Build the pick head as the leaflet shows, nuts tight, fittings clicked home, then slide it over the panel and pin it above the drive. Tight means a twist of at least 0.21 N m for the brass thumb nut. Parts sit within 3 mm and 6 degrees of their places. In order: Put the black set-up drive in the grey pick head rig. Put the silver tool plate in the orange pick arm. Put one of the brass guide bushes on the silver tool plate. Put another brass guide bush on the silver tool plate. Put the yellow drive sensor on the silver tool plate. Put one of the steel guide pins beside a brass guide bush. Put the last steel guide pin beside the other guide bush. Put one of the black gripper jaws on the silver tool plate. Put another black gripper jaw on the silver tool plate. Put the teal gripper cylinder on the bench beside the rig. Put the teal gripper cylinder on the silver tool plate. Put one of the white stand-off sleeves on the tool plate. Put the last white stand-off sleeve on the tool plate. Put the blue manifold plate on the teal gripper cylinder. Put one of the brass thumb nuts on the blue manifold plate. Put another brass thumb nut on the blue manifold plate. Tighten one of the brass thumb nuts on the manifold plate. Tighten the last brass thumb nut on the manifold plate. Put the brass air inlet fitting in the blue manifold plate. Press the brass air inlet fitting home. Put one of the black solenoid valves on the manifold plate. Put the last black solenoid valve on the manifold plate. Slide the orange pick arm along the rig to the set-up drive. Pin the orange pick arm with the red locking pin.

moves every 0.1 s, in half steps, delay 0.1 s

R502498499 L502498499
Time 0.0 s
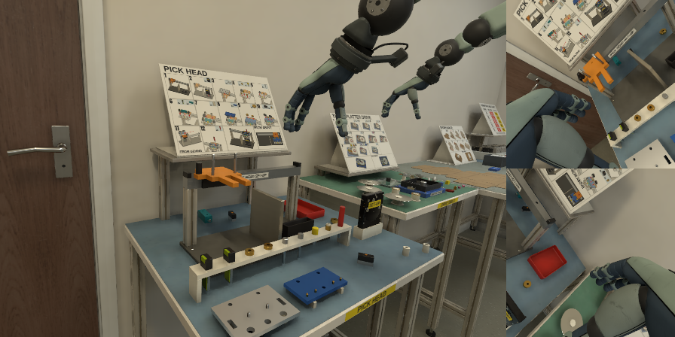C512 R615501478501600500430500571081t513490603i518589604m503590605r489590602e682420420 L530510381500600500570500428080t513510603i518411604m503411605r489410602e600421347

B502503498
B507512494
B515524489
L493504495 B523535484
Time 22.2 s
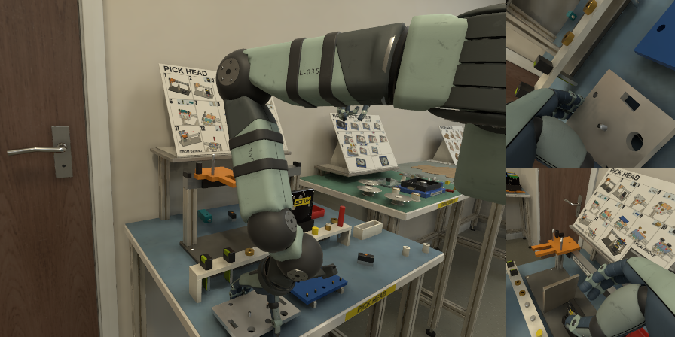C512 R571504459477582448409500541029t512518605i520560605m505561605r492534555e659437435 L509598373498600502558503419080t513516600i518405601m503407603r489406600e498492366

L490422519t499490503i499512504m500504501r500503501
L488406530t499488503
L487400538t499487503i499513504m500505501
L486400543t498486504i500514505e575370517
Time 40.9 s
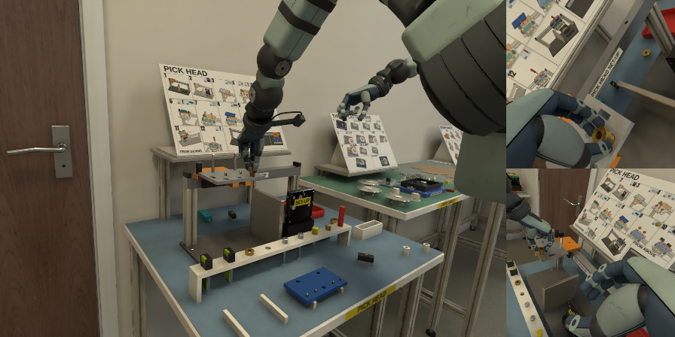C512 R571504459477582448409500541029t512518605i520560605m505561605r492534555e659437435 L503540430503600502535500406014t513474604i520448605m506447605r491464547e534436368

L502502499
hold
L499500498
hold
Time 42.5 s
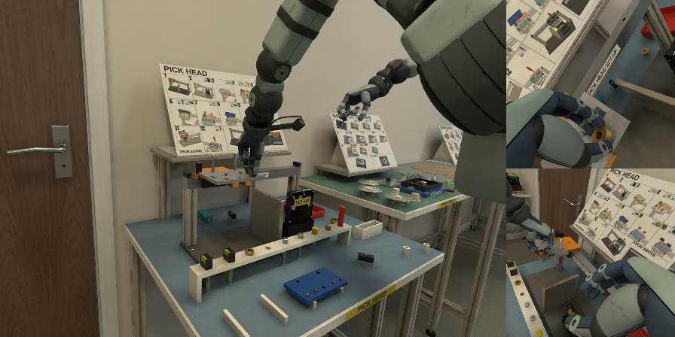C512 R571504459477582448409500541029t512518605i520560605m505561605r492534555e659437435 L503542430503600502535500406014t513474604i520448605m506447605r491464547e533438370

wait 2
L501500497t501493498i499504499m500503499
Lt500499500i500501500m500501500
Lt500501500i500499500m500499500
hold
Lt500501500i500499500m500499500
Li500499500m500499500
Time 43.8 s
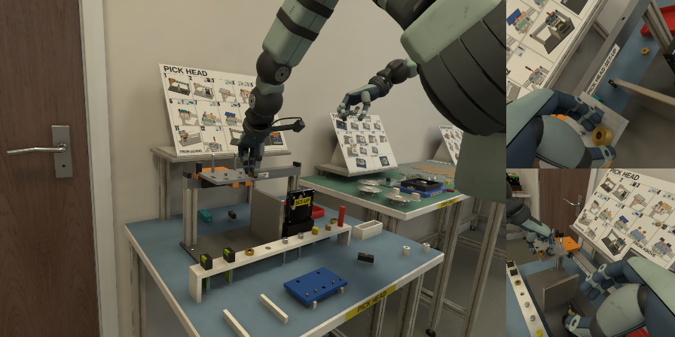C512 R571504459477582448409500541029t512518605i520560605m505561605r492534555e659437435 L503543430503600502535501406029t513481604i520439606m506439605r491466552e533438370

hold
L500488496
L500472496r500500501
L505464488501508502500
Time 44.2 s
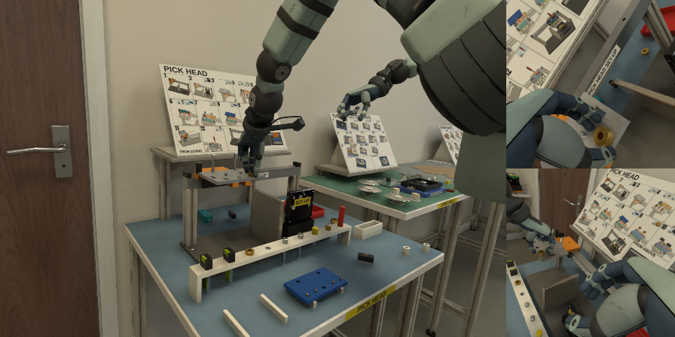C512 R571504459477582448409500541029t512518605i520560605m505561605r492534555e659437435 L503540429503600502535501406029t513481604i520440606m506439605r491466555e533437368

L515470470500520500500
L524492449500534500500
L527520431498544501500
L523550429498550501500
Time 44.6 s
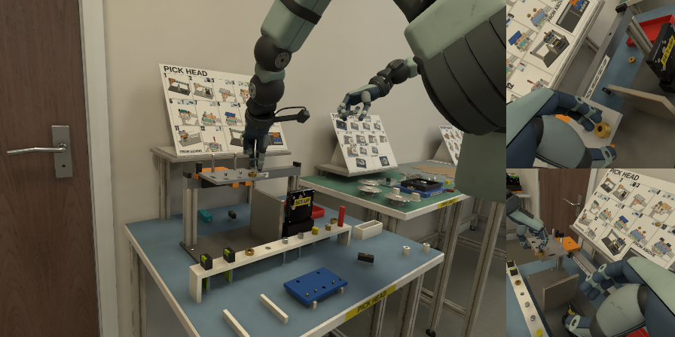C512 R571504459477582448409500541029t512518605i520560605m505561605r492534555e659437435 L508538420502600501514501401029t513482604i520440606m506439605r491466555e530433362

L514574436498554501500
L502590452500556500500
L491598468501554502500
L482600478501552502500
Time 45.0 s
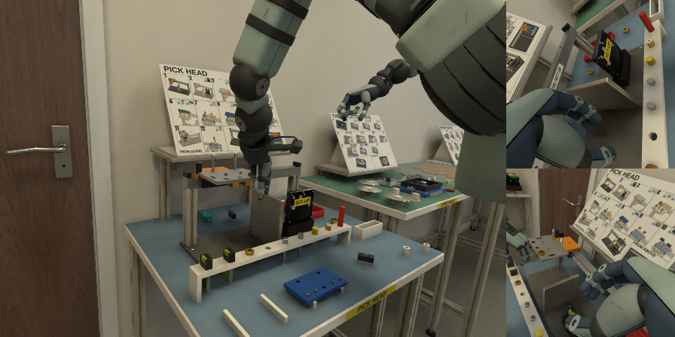C512 R571504459477582448409500541029t512518605i520560605m505561605r492534555e659437435 L509553411502600500480501402029t513482604i520440606m506439605r491466555e519441363

L480598482501552502500
L481588483501548502500
L485572486501540502500
L491552489501530502500
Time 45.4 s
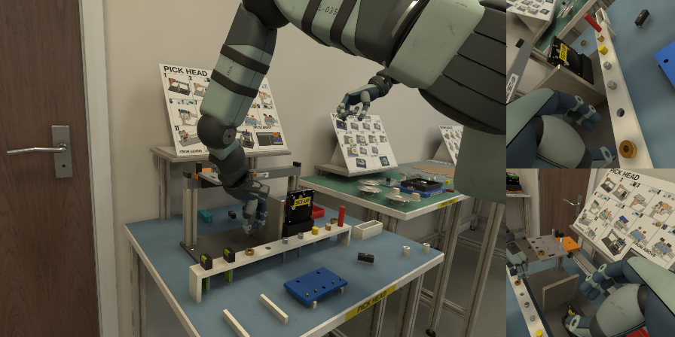C512 R571504459477582448409500541029t512518605i520560605m505561605r492534555e659437435 L505572408501600500447501415029t513482604i520440606m506439605r491466555e506461367

L496534493501520502500
L500518496499512503500
L501506497
hold
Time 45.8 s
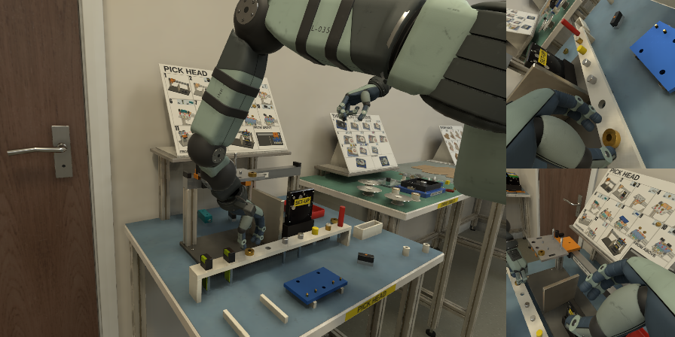C512 R571504459477582448409500541029t512518605i520560605m505561605r492534555e659437435 L504579407500600500436500423029t513482604i520440606m506439605r491466555e503470369

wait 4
L502498499
hold
hold
L502510499
L502522499
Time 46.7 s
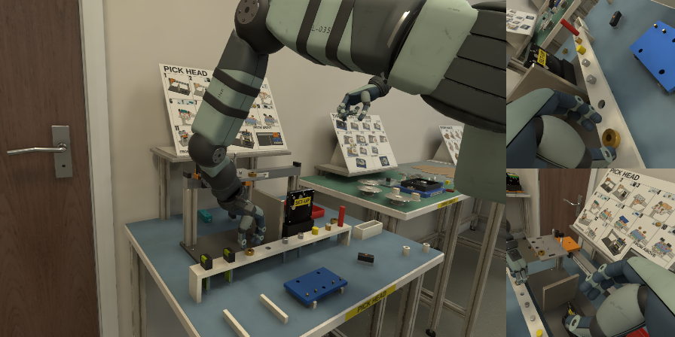C512 R571504459477582448409500541029t512518605i520560605m505561605r492534555e659437435 L504579407500600500436500423029t513482604i520440606m506439605r491466555e504470370

L499524498
L499518498502500499500
hold
hold
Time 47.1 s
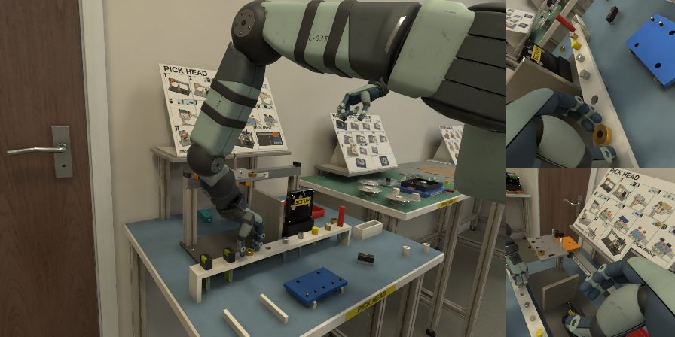C512 R571504459477582448409500541029t512518605i520560605m505561605r492534555e659437435 L504584407500600501436501423029t513482604i520440606m506439605r491466555e502474370

hold
Li499500500
Lt500498500i499503500m500501500
Lt500495500i500506500m500505500
Lt500494500m500508500
Li500506500m500505500
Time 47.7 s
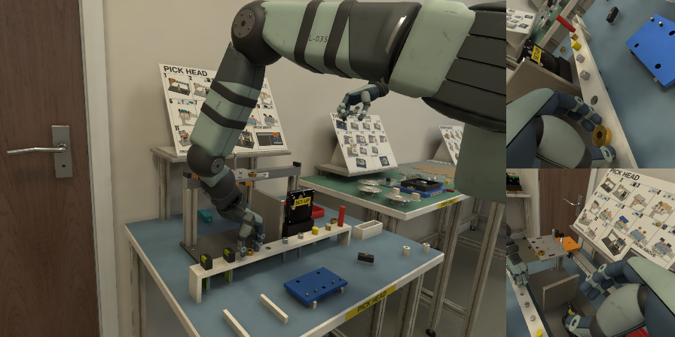C512 R571504459477582448409500541029t512518605i520560605m505561605r492534555e659437435 L504584407500600501436501423023t513479604i520443606m506442605r491466555e503474370

Lt500496500i500506500m500505500
Lt500496500m500504500
Lt500496499i500503499m499502499
L501502497t501490497i499504498m499503498r500500498
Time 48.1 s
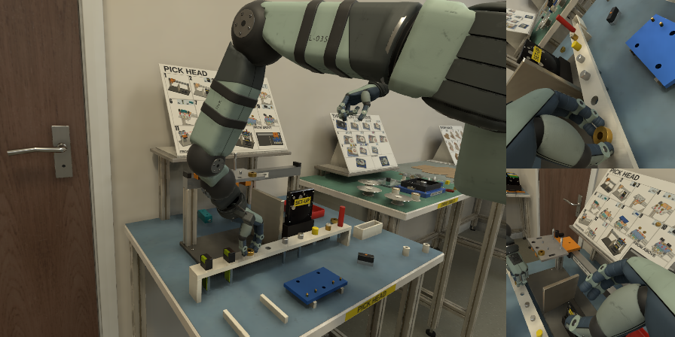C512 R571504459477582448409500541029t512518605i520560605m505561605r492534555e659437435 L504583407500600501436501423016t513476605i520448606m506447606r491466555e503474370

Lt501486495i499506497m499505497
Lr500500497
L502498499t501487496i498508498m500507498
L501482497r500500498
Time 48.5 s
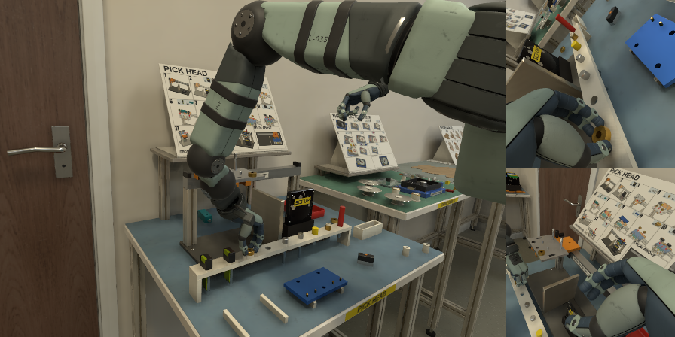C512 R571504459477582448409500541029t512518605i520560605m505561605r492534555e659437435 L504584407500600501436501423013t513474604i521447605m505448604r491466553e503474370

L501458497i498509498r500500498
L499430498500492500500
L497410499500482500500r500499498
L493402500500466500500
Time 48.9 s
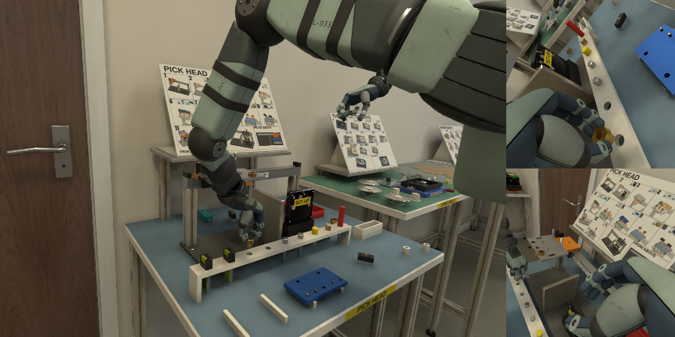C512 R571504459477582448409500541029t512518605i520560605m505561605r492534555e659437435 L503574407500600501439501421013t512474604i520448606m505448605r491466550e504467369

L488404500500452500500r500499498
L490412499499446498500
L491418501499444498500
L490422506500444500500r500499498e555432484
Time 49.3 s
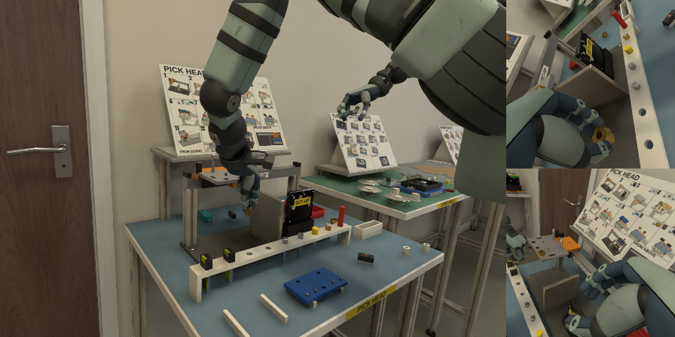C512 R571504458477582448409500541029t512518605i520560605m505561605r492534555e659437435 L501555407500600500469500405013t512474604i520448606m505448605r491465548e510448362

L484428512500444500500
L472438523498446501500
L460450535500448500500
L454466541500454500500
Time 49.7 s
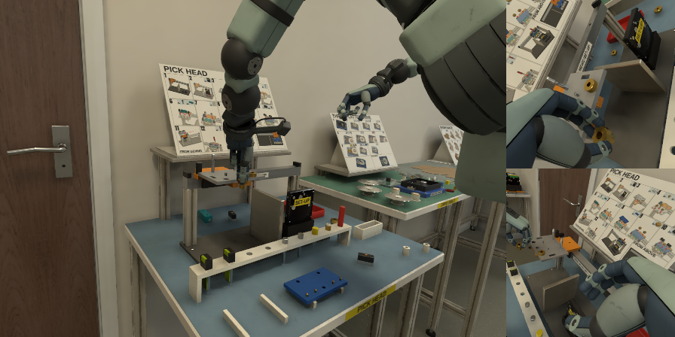C512 R571504459477582448409500541029t512518605i520560605m505561605r492534555e659437435 L495540412500600500513500401013t512474604i520448606m505448605r491464547e524435359

L454482536500462500500
L466494525500472500500
L480500514501482502500
L493500504
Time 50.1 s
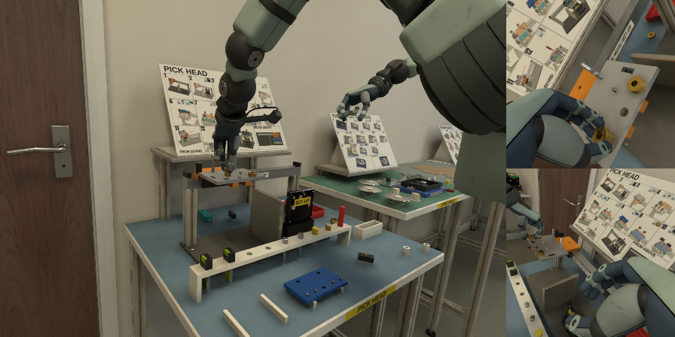C512 R571504459477582448409500541029t512518605i520560605m505561605r492534555e659437435 L488538418500600499533499406013t512474604i520448606m505448605r491464547e526435362

L499500498
hold
hold
hold
hold
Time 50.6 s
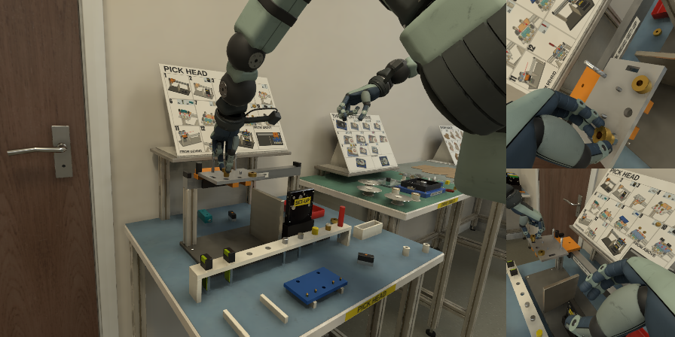C512 R571504459477582448409500541029t512518605i520560605m505561605r492534555e659437435 L488538419500600500535500406013t512474604i520448606m505448605r491464547e526436363

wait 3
L500500496502500499500
L500504496508500498500
L500506496509500499500
L501504497
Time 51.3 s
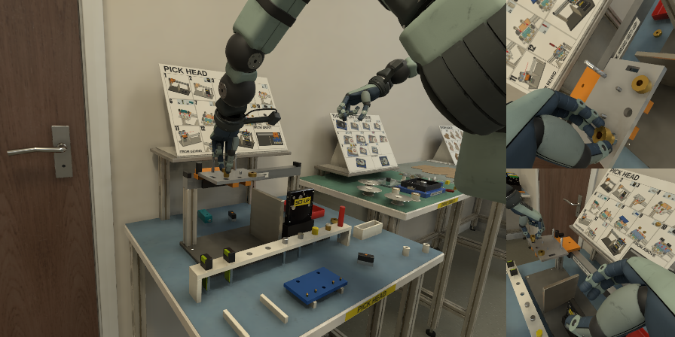C512 R571504459477582448409500541029t512518605i520560605m505561605r492534555e659437435 L488539418501600503535502406013t512474604i520448606m505448605r491464547e524436362

L501504497
hold
L502502499
L502502499
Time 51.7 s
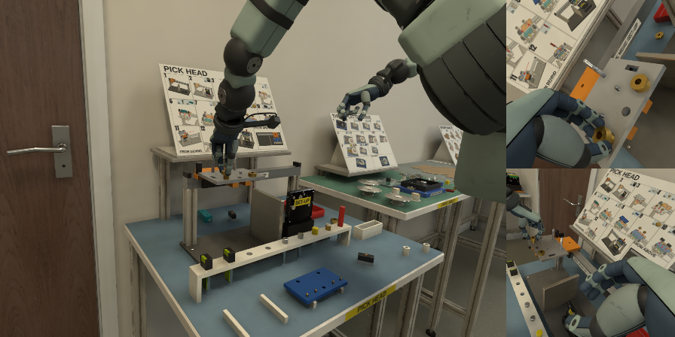C512 R571504459477582448409500541029t512518605i520560605m505561605r492534555e659437435 L488540418500600504535503406013t512474604i520448606m505448605r491464547e524437362

L502502499
L499500498
L499500498
L498500497
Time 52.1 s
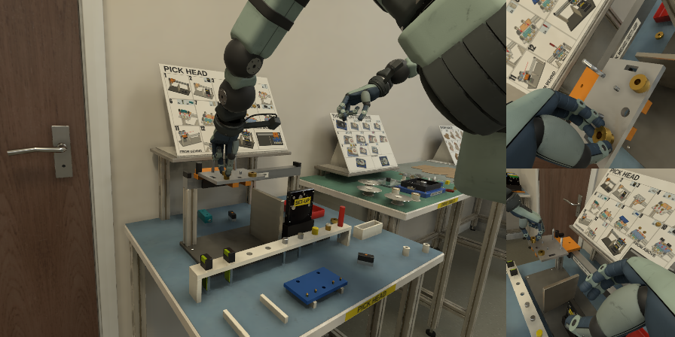C512 R571504459477582448409500541029t512518605i520560605m505561605r492534555e659437435 L488540419500600504535504406013t512474604i520448606m505448605r491464547e524437363

L499500494
L500500493
hold
L502500496
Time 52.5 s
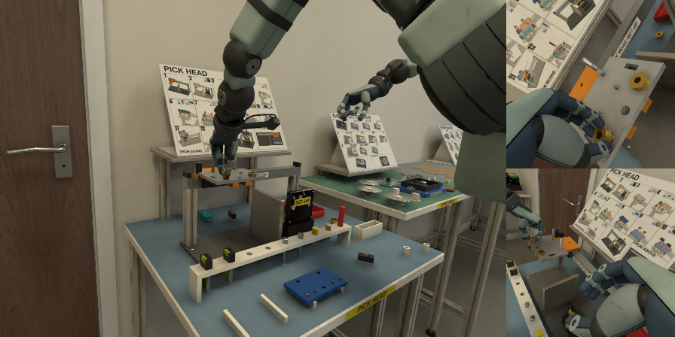C512 R571504459477582448409500541029t512518605i520560605m505561605r492534555e659437435 L487540418500600504535504406013t512474604i520448606m505448605r491464547e523437362

L503500498
L502502499
hold
L501504497
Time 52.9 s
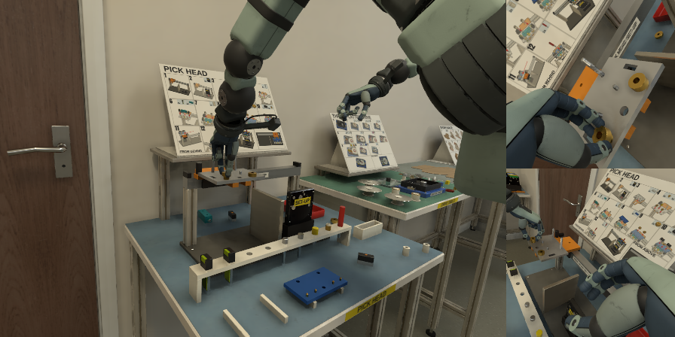C512 R571504459477582448409500541029t512518605i520560605m505561605r492534555e659437435 L488541418500600504535503406013t512474604i520448606m505448605r491464547e524437363

L501506497
L501506497i498509497m500505498
L501504497
hold
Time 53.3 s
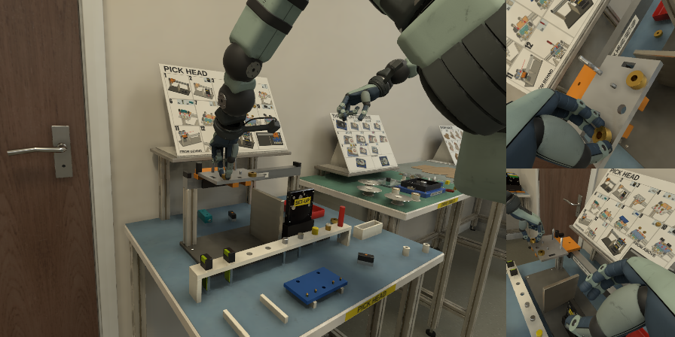C512 R571504459477582448409500541029t512518605i520560605m505561605r492534555e659437435 L488542418500600504535503406013t512474604i520448606m505448605r491464547e523438363

L501500497
hold
hold
Lt500494499i499505499m500503499
Lt500499500i500501500m500501500
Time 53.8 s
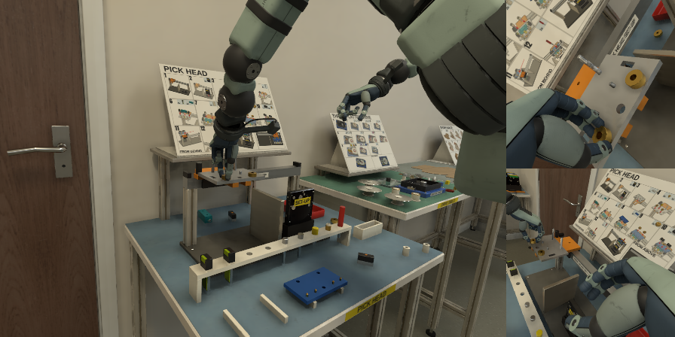C512 R571504459477582448409500541029t512518605i520560605m505561605r492534555e659437435 L488542418500600504535503406013t512474604i520448606m505448605r491464547e523438363

Lt500501500i500499500m500499500
hold
Lt500501500i500499500m500499500
Li500499500m500499500
Lt500505500i499495500m500494500
Lt500506500i499492499m500492500r500501504
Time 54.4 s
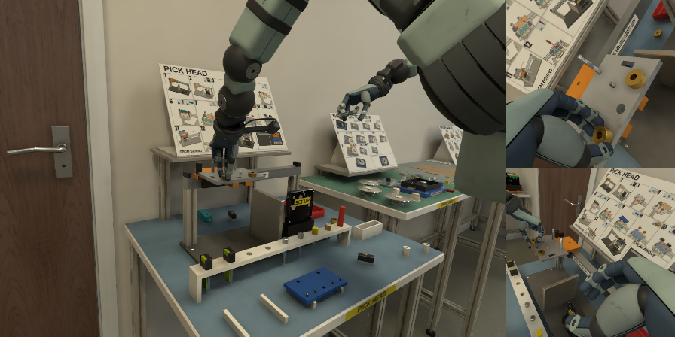C512 R571504459477582448409500541029t512518605i520560605m505561605r492534555e659437435 L488542418500600504535503406018t512477604i520445606m505446605r491464547e523438363

Lt500505500i500494499r500502505
Lt500502500i500498499m501498500r500502506
Lr500501505
Li500501500
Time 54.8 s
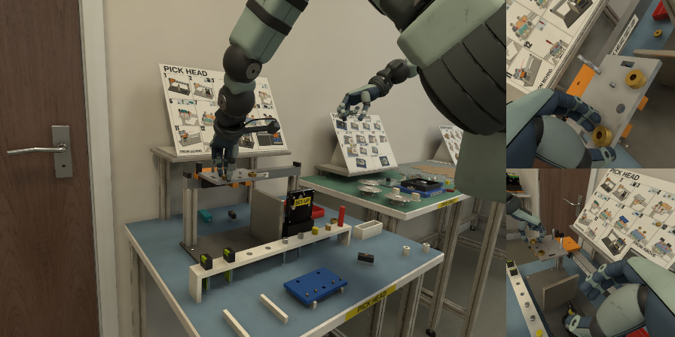C512 R571504459477582448409500541029t512518605i520560605m505561605r492534555e659437435 L488542418500600504535503406029t512482604i519439605m505439605r491466553e523438363

L501490497r500500502
L501474497500502500500
L511466498500512500500
L527470496500530500500r500500501
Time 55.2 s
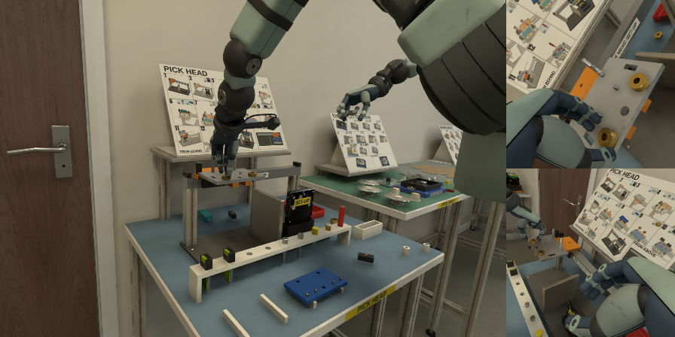C512 R571504459477582448409500541029t512518605i520560605m505561605r492534555e659437435 L488539418500600504533503406029t512482604i519440605m506440605r491466555e524437362

L546484496500544500500
L566498498500552500500
L582512505498558501500
L589524510498560501500
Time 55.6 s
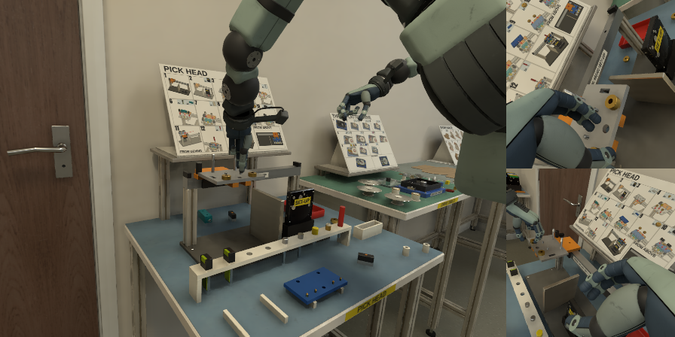C512 R571504458477582448409500541029t512518605i520560605m505561605r492534555e659437435 L499537418501600503502503400029t512482604i519440605m506440605r491466556e524435360

L588534516499558498500
L586542520499558498500
L581548524500558500500
L579552528501558502500
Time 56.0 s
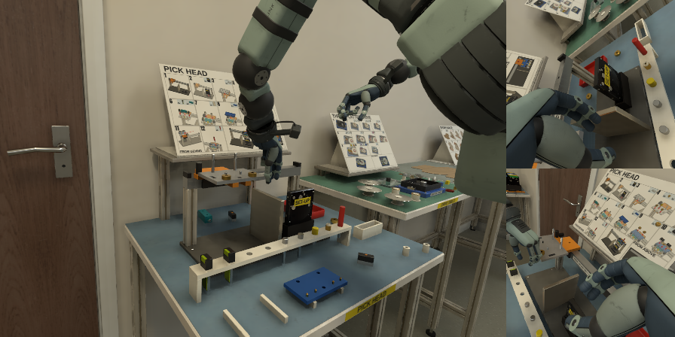C512 R571504459477582448409500541029t512518605i520560605m505561605r492534555e659437435 L519546423502600502455502411029t512482604i519440605m506440605r491466556e524442368

L576556532501556502500
L573560534498558501500
L570564536498558501500
L566564538501558502500
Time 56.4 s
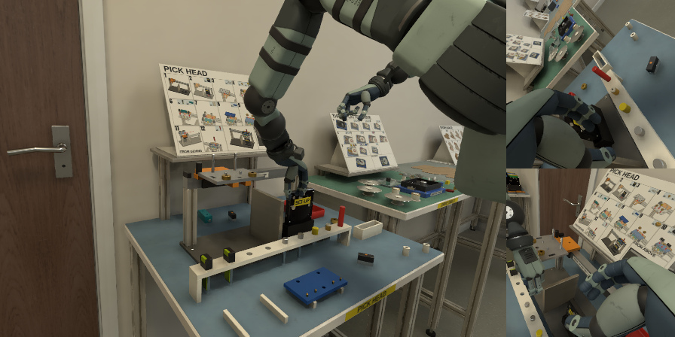C512 R571504459477582448409500541029t512518605i520560605m505561605r492534555e659437435 L533557429502600500426501433029t512482604i519440605m506440605r491466556e525451377

L561562536501556502500
L557560534501556502500
L547554528501552502500
L534544519501544502500
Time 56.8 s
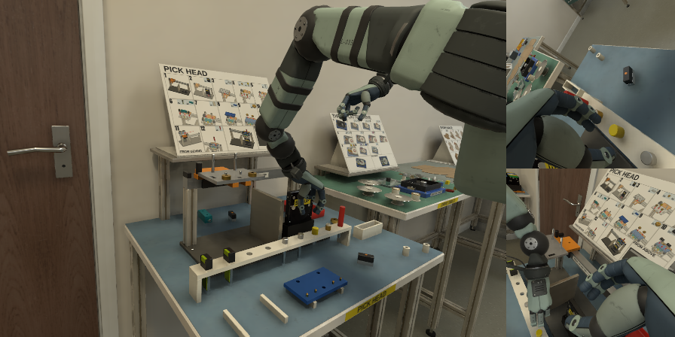C512 R571504459477582448409500541029t512518605i520560605m505561605r492534555e659437435 L545570437501600500405501468029t512482604i519440605m506440605r491466556e529469388

L520532511499532503500
L511522503500522500500
L503512498500512500500
hold
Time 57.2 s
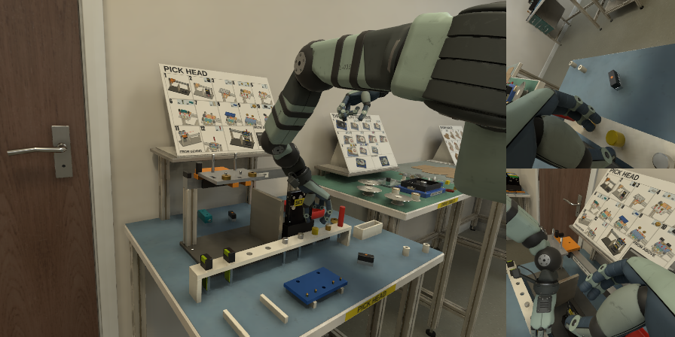C512 R571504459477582448409500541029t512518605i520560605m505561605r492534555e659437435 L550577439500600500400500490029t512482604i519440605m506440605r491466556e530482391

hold
hold
L501514497
L501526497502498499500
L501530497
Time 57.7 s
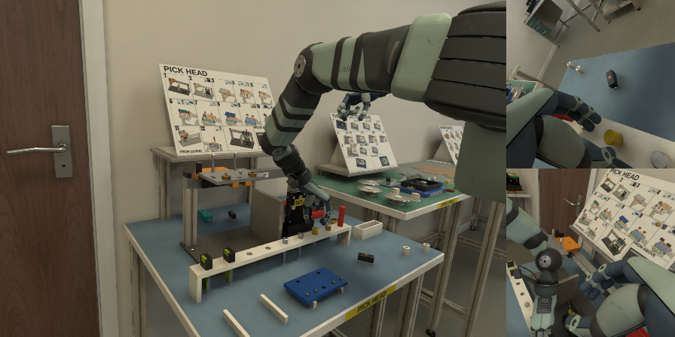C512 R571504459477582448409500541029t512518605i520560605m505561605r492534555e659437435 L550579439500600500400500490029t512482604i519440605m506440605r491466556e530485392

L499522498
L500512496
L500502496500498500500
hold
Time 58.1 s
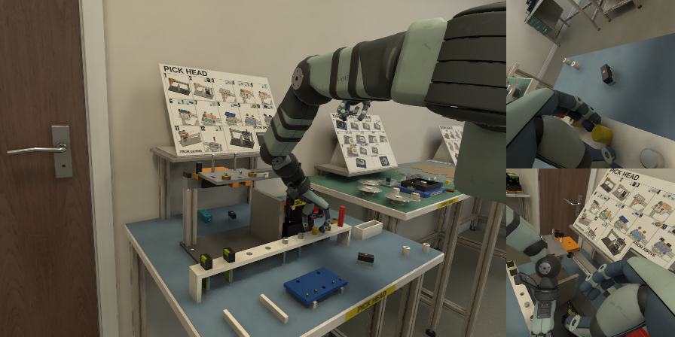C512 R571504459477582448409500541029t512518605i520560605m505561605r492534555e659437435 L550583440501600500401501490029t512482604i519440605m506440605r491466556e530488392

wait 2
Lt501498500i500501500m500502500
Lt501495500i500504500m500505500
Lt500492500i500508500m500509500
Lt500490500i500510500m500505500
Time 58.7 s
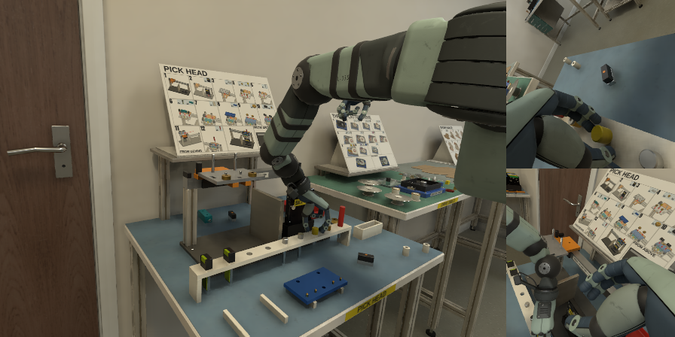C512 R571504459477582448409500541029t512518605i520560605m505561605r492534555e659437435 L550583440501600500401501489026t513480604i519441605m506442605r491466556e530488392

Lt500496500i500504500m500505500
Lt500496500i500505500m500504500
Lt501496499i500502499m500503499r500500499
Lt501491497i499505498m499504498r500500498
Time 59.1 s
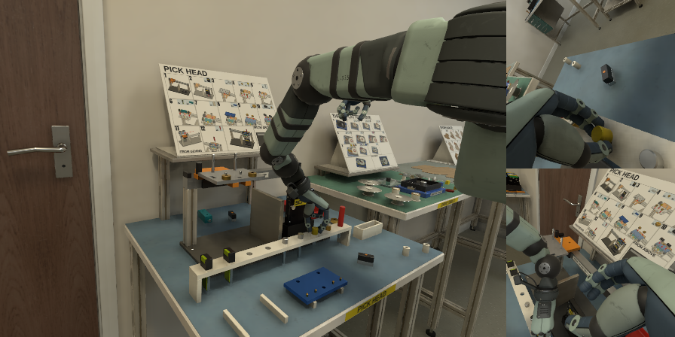C512 R571504459477582448409500541029t512518605i520560605m505561605r492534555e659437435 L550583440501600500401501489013t512474605i520448606m506449606r491466556e530488392

L501496497t502486495i499506497m499505497
L501480497t501491497i499505498m500503498r500500497
L501458497i499507498m500503499
L501432497r500500498
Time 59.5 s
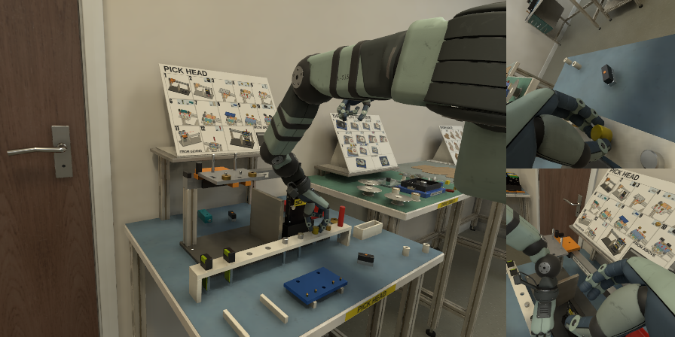C512 R571504459477582448409500541029t512518605i520560605m505561605r492534555e659437435 L550580440501600500401501489010t513472604i520447605m505450604r491466553e530484392

L500414496500498500500r500500498
L485410495500482500500
L469414495499464498500t501491497r500500498
L450416497499452498500
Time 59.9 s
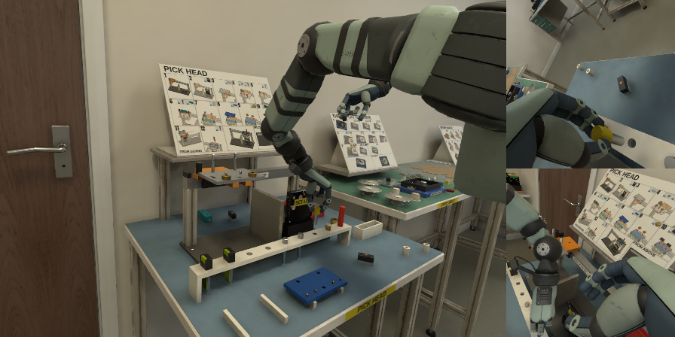C512 R571504459477582448409500541029t512518605i520560605m505561605r492534555e659437435 L549566440500600500401500484010t512473604i520448605m505450605r491466551e531472390

L439418499500448500500t501490497m500503499r500499498
L434420499500444500500t501488497i499508498m500504499r500499498
L438424497500444500500t502487496m500505498
L439428494500444500500t501489497m500504499r500499498
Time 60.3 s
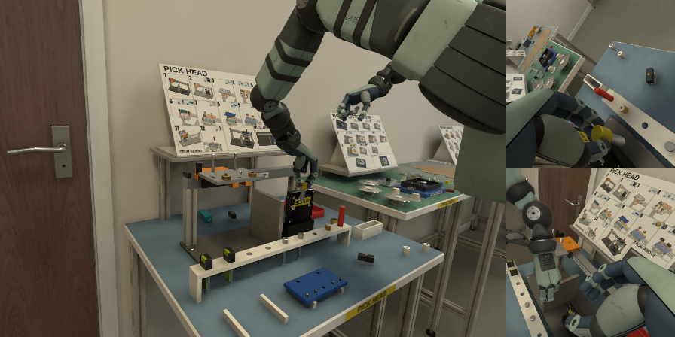C512 R571504459477582448409500541029t512518605i520560605m505561605r492534555e659437435 L537549440501600500414500449010t512472604i520448605m505450605r491465549e528456381

L439434491500444500500t501492498i499507498m500503499
L438440485500444500500r500499499
L434448478500444500500
L429458470500444500500t502491497i498506498
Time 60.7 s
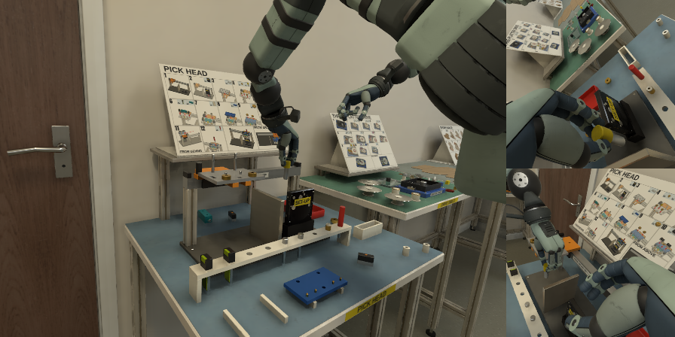C512 R571504459477582448409500541029t512518605i520560605m505561605r492534555e659437435 L524535439501600500441500419010t512473604i521449605m505450605r491464547e527443372

L422466462498444501500
L417478453499446503500
L418492451501448502500
L429506453500456500500
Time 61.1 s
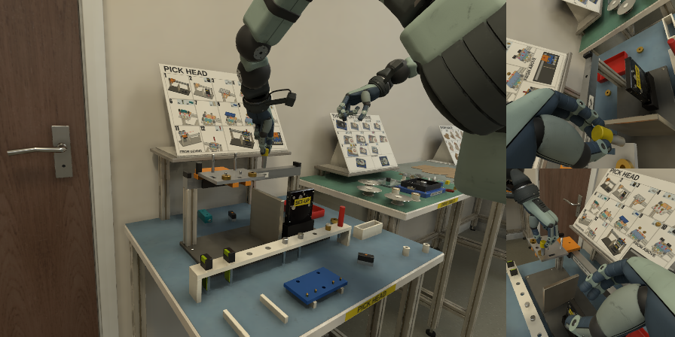C512 R571504459477582448409500541029t512518605i520560605m505561605r492534555e659437435 L506528430500600499483499402010t512473604i520448605m505451605r491464547e527434361

L444514463500462500500
L467518475500474500500
L486516487500484500500
L497510495498492501500
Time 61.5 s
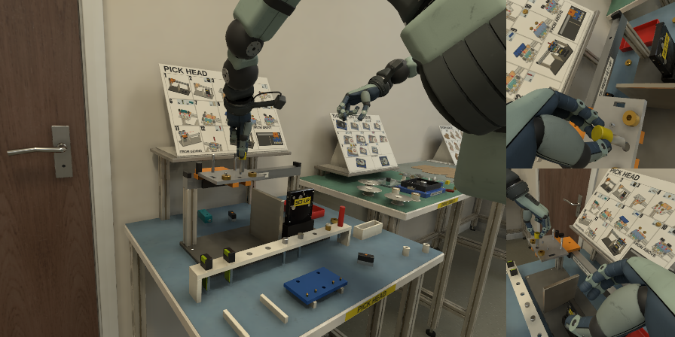C512 R571504459477582448409500541029t512518605i520560605m505561605r492534555e659437435 L496531425500600500505500400010t512473604i520448605m505451605r491464547e525434360

hold
L501498497501500502500
L501498497
hold
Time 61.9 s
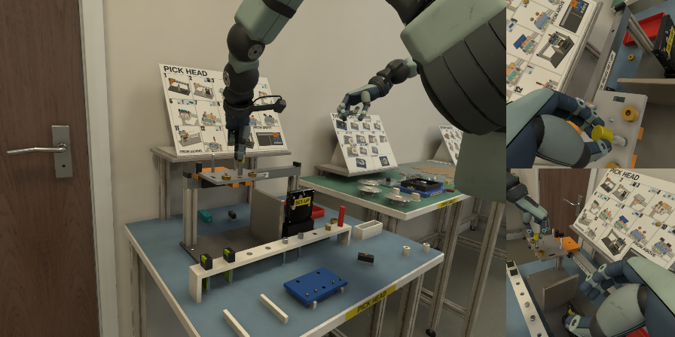C512 R571504459477582448409500541029t512518605i520560605m505561605r492534555e659437435 L495532424500600499509499400010t512473604i520448605m505451605r491464547e526434360

hold
L501502497502500499500
L501504497503500498500
L500504496506500499500
